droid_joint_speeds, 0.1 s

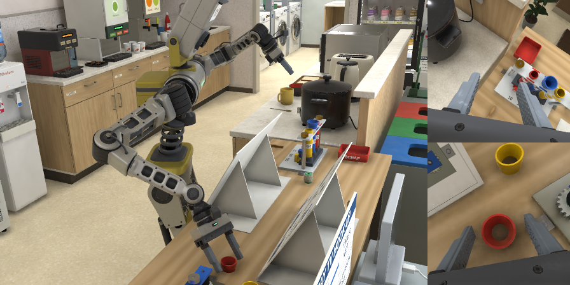R joints 107 129 -134 111 -148 36 55, 244 -613 25, 49 -43 -76, -66 -75 0, 71. L joints 88 71 -57 124 -106 92 51, 452 303 347, 64 4 -77, 6 -100 0, 53. Torso joints 467. Base. Camera 334 -1671 804, -10 92 -37, 99 10 -4

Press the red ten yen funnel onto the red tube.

[0.01, -0.01, -0.01, -0.01, 0.01, 0.00, 0.00, 0.36, 0.00, -0.02, 0.00, -0.01, -0.01, 0.01, 0.00, 0.52, 0.000, 0.000, 0.000, 0.00]
